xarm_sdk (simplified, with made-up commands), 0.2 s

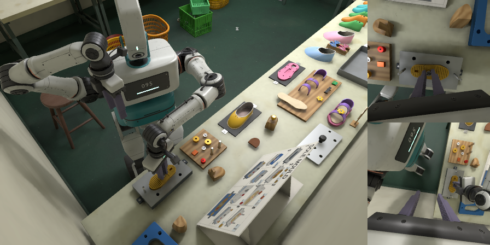R 300 -150 309, 0 0 -100, 94 35 0, 57. L 468 -69 59, 0 0 -100, 57 -82 0, 17. Base. Camera 943 -150 954, -59 23 -77, 40 92 -4
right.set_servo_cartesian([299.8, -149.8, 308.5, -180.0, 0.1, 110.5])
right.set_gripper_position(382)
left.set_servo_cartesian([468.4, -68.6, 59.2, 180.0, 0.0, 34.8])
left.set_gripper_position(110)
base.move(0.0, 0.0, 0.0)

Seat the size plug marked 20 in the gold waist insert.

left.set_servo_cartesian([468.4, -68.6, 54.2, 180.0, 0.0, 34.8])
left.set_gripper_position(2)
base.move(-0.1, 0.0, 0.0)
